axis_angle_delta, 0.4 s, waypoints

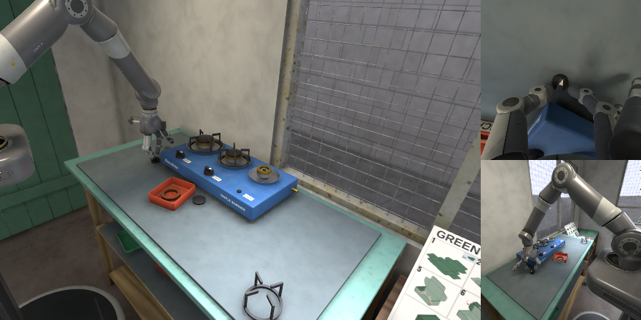R 593 164 921, 1 1 -100, 76 64 1, 27, tips 0 -27 176, 30 125 157, 0 24 178, -30 116 165. Base. Camera 193 -949 1515, 55 68 -48, 79 -61 5

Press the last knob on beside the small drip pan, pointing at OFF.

position: 0.0 0.0 -1.8; rotation: 0.09 -0.96 0.27 0.1; gripper: 2.8; thumb: 0.0 0.0 0.0; index: 0.0 0.0 0.0; middle: 0.0 0.0 0.0; ring: 0.0 0.5 -0.5
